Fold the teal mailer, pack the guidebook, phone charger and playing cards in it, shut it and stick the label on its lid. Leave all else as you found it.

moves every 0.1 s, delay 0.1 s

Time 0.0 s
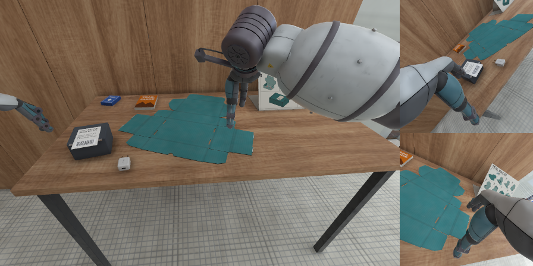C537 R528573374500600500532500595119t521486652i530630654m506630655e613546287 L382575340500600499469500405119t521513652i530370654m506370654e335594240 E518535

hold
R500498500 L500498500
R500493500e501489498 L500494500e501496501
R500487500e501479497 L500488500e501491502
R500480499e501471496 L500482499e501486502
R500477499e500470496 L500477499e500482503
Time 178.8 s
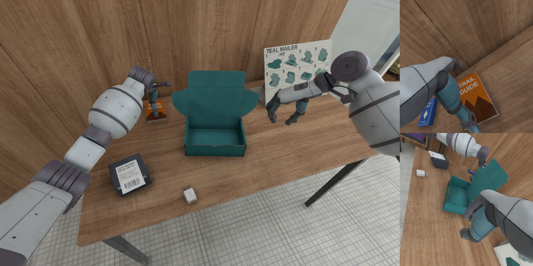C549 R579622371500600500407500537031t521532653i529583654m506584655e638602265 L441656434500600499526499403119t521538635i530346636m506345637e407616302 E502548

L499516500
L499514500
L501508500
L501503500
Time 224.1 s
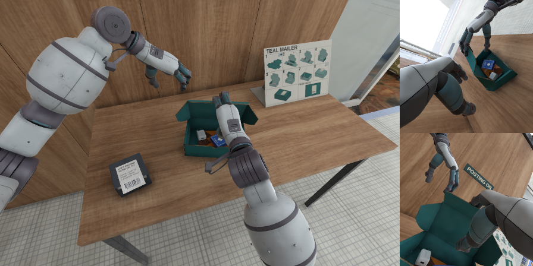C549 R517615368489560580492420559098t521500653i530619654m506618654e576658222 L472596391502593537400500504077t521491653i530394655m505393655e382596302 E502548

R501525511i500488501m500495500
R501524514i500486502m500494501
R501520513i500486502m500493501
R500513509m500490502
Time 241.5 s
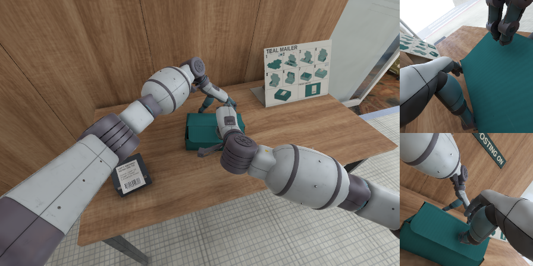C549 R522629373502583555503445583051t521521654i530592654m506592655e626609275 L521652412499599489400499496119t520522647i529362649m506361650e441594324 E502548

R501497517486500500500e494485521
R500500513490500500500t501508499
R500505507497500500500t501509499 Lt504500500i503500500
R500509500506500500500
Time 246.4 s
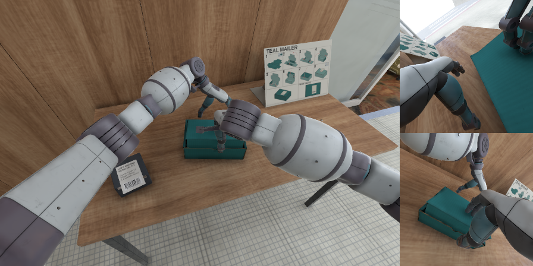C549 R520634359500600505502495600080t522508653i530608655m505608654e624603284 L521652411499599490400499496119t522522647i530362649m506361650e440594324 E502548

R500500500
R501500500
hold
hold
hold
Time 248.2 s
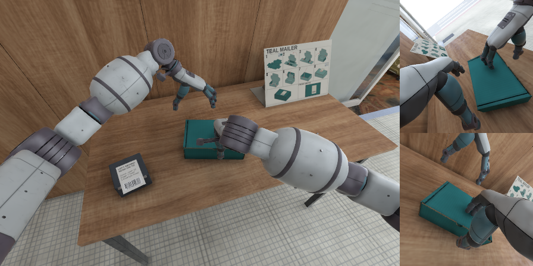C549 R520643358500600508502492600081t522507653i530608655m506609654e624607280 L492626396500600495401499484119t522522647i530362649m506362650e403597314 E502548

L451497469501494500500
L451496469501495500500
Rm500497501 L451496469501495500500
L451495470501494500500
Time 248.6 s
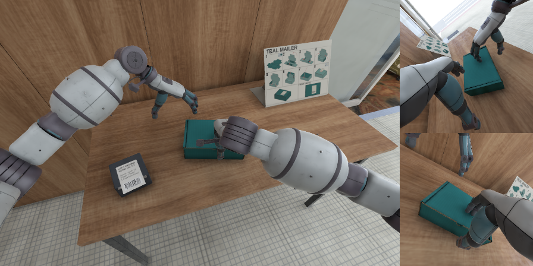C549 R520643358500600509502491600081t522507653i530608655m506609654e624607279 L472624383500600498403500476119t522522647i530362649m506362650e382600300 E502548

L453496471501494500500e454491461
L458496473500495500500
L473497483500497500500
Rm501496501
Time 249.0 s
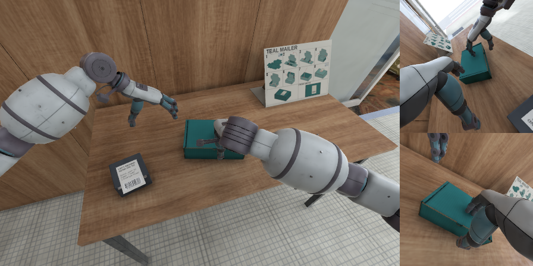C549 R520643358500600509502491600082t522507653i530608655m506610654e625607280 L454622372500600500405500469119t522522647i530362649m506362650e363597285 E502548

L500501501
hold
Rm500496500
R499505499 L500500500
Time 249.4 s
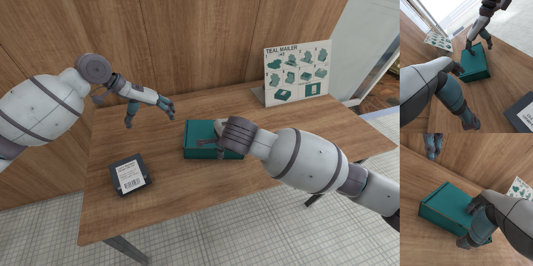C549 R520643358500600509502491600081t522507653i530608655m506609655e624607279 L453622372500600500405500468119t522522647i530362649m506362650e361596282 E502548

Rm500496500
L500500500
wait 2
R500494499
R500483499499500500500e501492507
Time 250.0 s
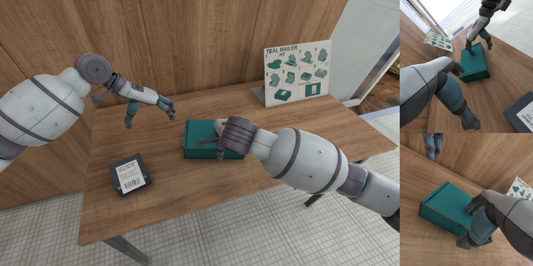C549 R520643358500600509502491600081t522507653i530608655m506609654e624607279 L453622371500600500405500468119t522522647i530362649m506362650e361596282 E502548

R500474501m500499501e501489509
R500474501500500500500m500502500e500489509 L499500500
R500483500m500503500
R499493500500500500500
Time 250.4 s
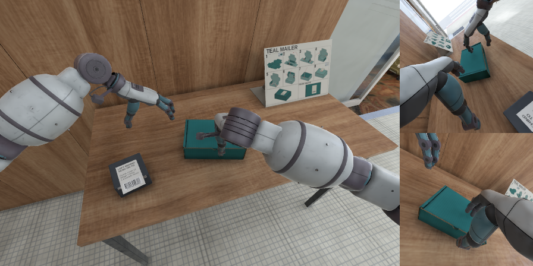C549 R520635358501600509502491600080t522507653i530608655m506606655e625604282 L453622371500600500405500468119t522522647i530362649m506362650e361596282 E502548

R500500500
hold
hold
Ri500501500m500499500
Rt500495501i498507501m500485495
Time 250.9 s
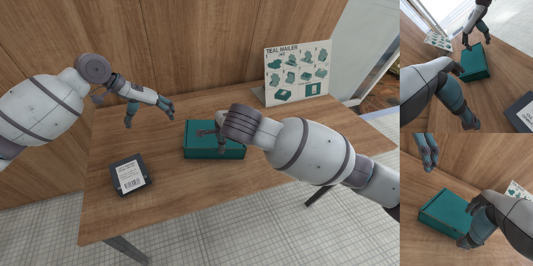C549 R520633358500600509502491600081t522507653i530608655m506608655e624603283 L453622371500600500405500468119t522522647i530362649m506362650e361596282 E502548

Rt499488500i495514500m501459475
Rt500483499i493517498m502452454
Rt500484498i494513497m502465451
hold
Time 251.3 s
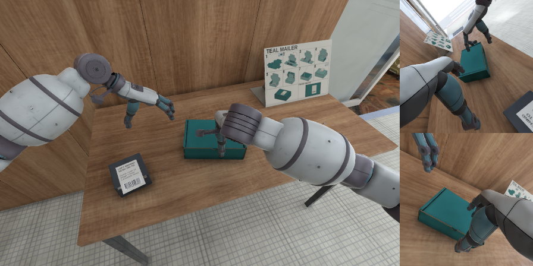C549 R520633358501600509502491600080t521493653i524624654m507562620e624603283 L453622371500600500405500468119t522522647i530362649m506362650e361596282 E502548

Rt500496499m501496487
Rm500499493
Ri500501500m500500494
hold
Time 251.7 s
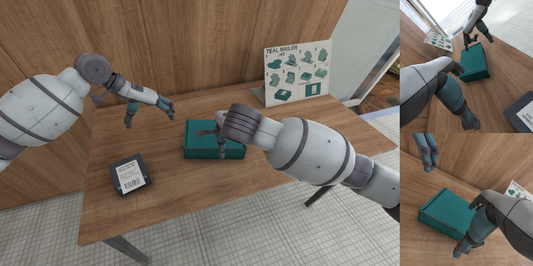C549 R520633358501600509502491600085t521486652i522629653m508554596e624603283 L453622371500600500405500468119t522522647i530362649m506362650e361596282 E502548

hold
R491500492503498501500t500506501i500491502
R481500483507496502500t500510501i500487502
R475501477509495502500t500512501i500486501
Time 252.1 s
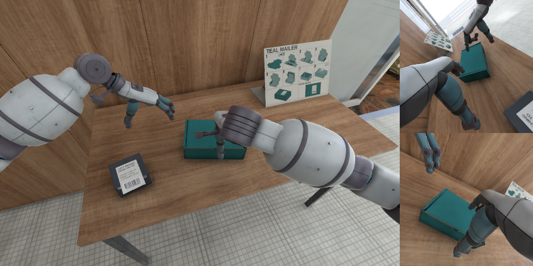C549 R519633357500600510502490599083t521487652i522628653m508554593e624603282 L453622371500600500405500468119t522522647i530362649m506362650e361596282 E502548

R475500476509495502500t500511500i500489500
R475500477509495502500t500511500i500490500e495511496
R475501477508494502500t500511500i500490500
R475501477508494502500t500511500i500489500
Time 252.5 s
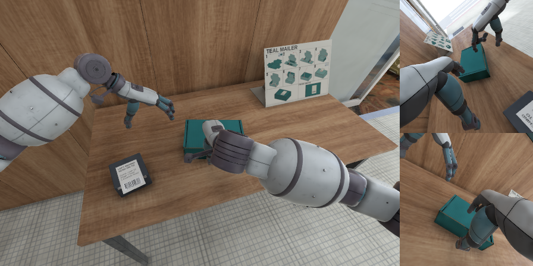C549 R508633347496597524494476597057t522504653i522609654m508554593e622609280 L453622371500600500405500468119t522522647i530362649m506362650e361596282 E502548

R475501477509494503500t500511500i500489500
R474501476509495503500t500511500i500489500
R475501477509495503500t500511500i500489500e490514494
R475501477509495502500t500510500i501489500e490513495
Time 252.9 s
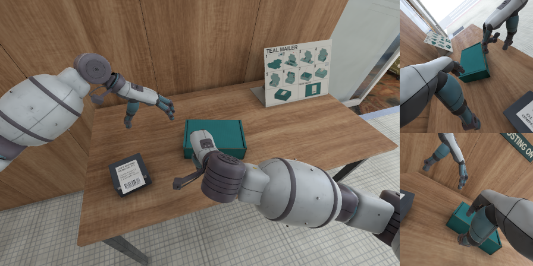C549 R497633339490593535488464593037t522517653i522596654m508554593e618615278 L453622371500600500405500468119t522522647i530362649m506362650e361596282 E502548

R475501478509494502500t500509500i501489500e490513495
R475501477508494503500t500509500i500496500e489515493
R475502477508494503500t500508500i500496500e488515493
R475501477509495503500t500502499i500495499e487515493
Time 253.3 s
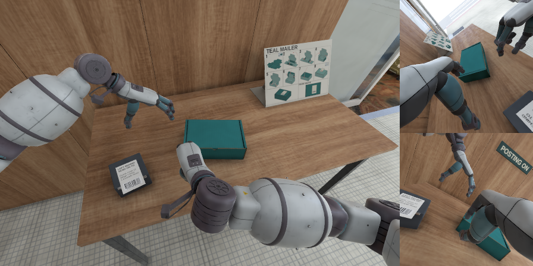C549 R487633330485588545482453586021t521529653i523585655m508554593e614620275 L453622371500600500405500468119t522522647i530362649m506362650e361596282 E502548

R475502477509495502500t501514497i503481496m500500497e487515493
R475501477509495502500t500501500i500499500m501500500e487514493
R475501478509494502500t500502500i500499500m500500501e487514493
R475502478509494503500t499496501i498509502e487514493
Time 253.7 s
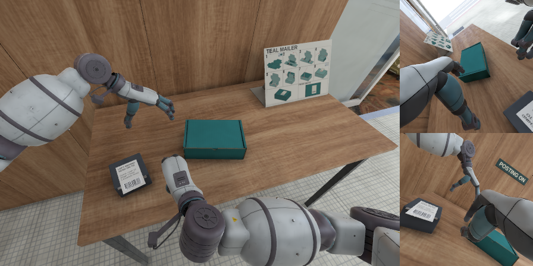C549 R476633321479581555478442578009t522536652i524576653m509554592e608627273 L453622371500600500405500468119t522522647i530362649m506362650e361596282 E502548

R475502478509494503500i499505501e487514493
R475501478509494503500t500499501e486512493
R475502477509494502500e486511494
R475502478509495502500e485511494
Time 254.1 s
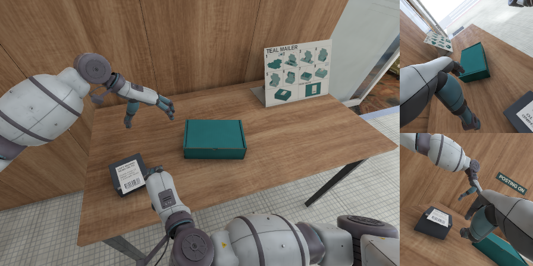C549 R467633314472574561474433569014t521534653i523582655m508554593e603632270 L453622371500600500405500468119t522522647i530362649m506362650e361596282 E502548

R476502478508495503500e485511494
R477503480508495503500e487510495
R480506482507495502500e489508496
R486508488505496501500
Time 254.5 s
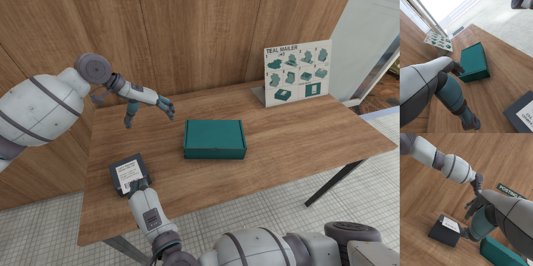C549 R456634305466565568472424559015t521534653i523583655m508554593e597637268 L453622371500600500405500468119t522522647i530362649m506362650e361596282 E502548

R493511494
R498508499
R500504500
hold
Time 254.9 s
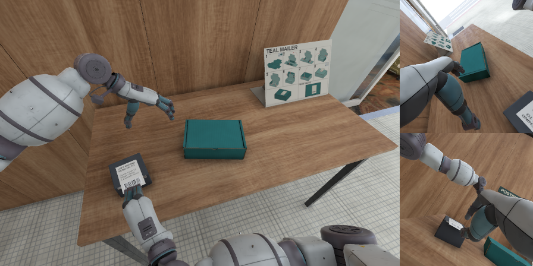C549 R452637302463562569470421554015t521534653i523583655m508554593e595638266 L453622371500600500405500468119t522522647i530362649m506362650e361596282 E502548

hold
R496509506503500502500
R493517512505500503500e497501500
R490523515506500503500e495502501
R490519516505500503500e493501503
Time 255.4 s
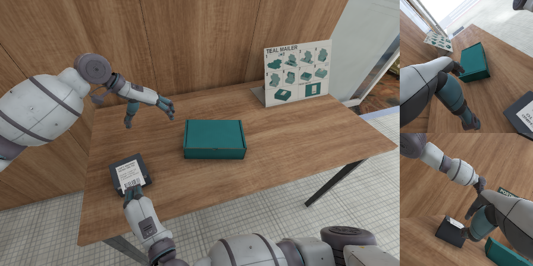C549 R451640304461559571472419552015t521534653i523583655m508554593e594639266 L453622371500600500405500468119t522522647i530362649m506362650e361596282 E502548

R491515514504500502500
R493507512
R494503510
R494500510
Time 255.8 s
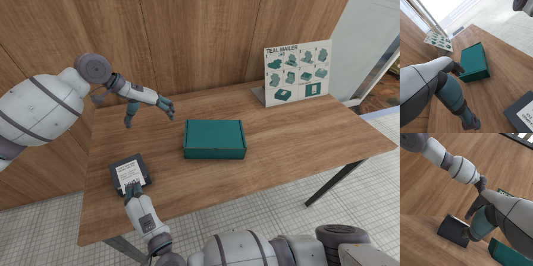C549 R447646310460553575474415547015t521534653i523583655m508554593e592639267 L453622371500600500405500468119t522522647i530362649m506362650e361596282 E502548

R494500511
R495500510
R497500506500500501500
R499500502
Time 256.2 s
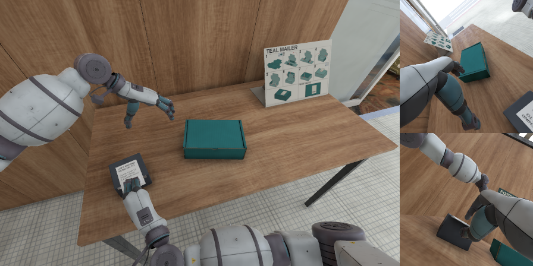C549 R445646315460553575474415547015t521534653i523583655m508554593e590639269 L453622371500600500405500468119t522522647i530362649m506362650e361596282 E502548

hold
R500500500
hold
Rt500504500i500497500
Rt500506500i501496500
Ri501496500
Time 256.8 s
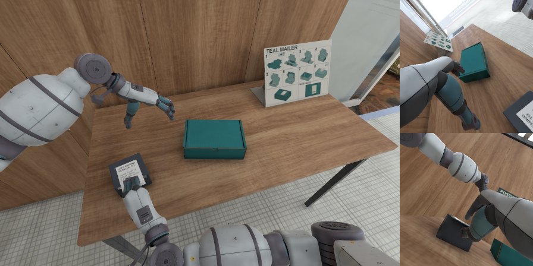C549 R445646315460553575475415547014t521534653i523582655m508554593e589639269 L453622371500600500405500468119t522522647i530362649m506362650e361596282 E502548

Rt500505500i501496500
Rt500504500i500496500
Rt500504500i500496500
Rt500504500i500496500
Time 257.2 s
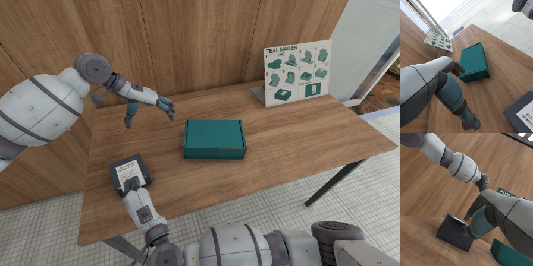C549 R445646315460553575475415547006t522540653i524578655m508554593e589639269 L453622371500600500405500468119t522522647i530362649m506362650e361596282 E502548

Rt500504500i501496500
Rt500505500i501496500
Rt499505500i500496500
Rt500505500i500496500
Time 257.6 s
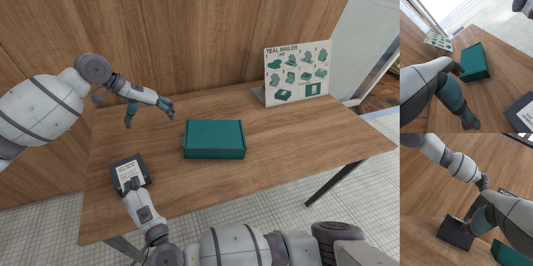C549 R445646315460553575475415547000t522546653i525572655m508554593e589639269 L453622371500600500405500468119t522522647i530362649m506362650e361596282 E502548

Rt500504500i500496500
Rt500503499i500497499m500500499
Rt501509496i502490496m500500496
Rt502515494i503484494
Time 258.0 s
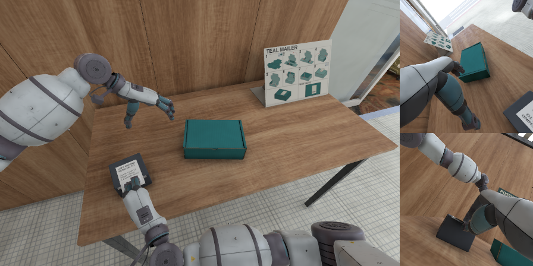C549 R445646315459553575475415546000t521549654i524570655m508554593e589639269 L453622371500600500405500468119t522522647i530362649m506362650e361596282 E502548

Rt502515494i503483493m500500496
R500498499t501514495m500500496e500498504
R501493498m500500496
R502486496m500500496
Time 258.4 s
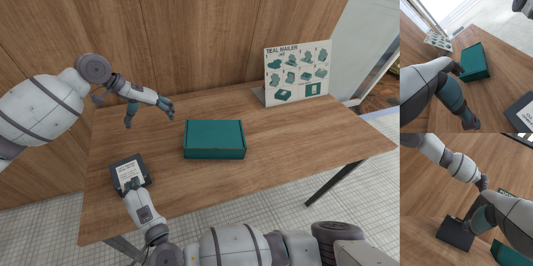C549 R445646315459552575475415546000t522552652i525569654m508554588e589639270 L453622371500600500405500468119t522522647i530362649m506362650e361596282 E502548

R503480493m500500496
R505475492m500500496e503496504
R505474492e503495505
R505473492m500500496e502496505
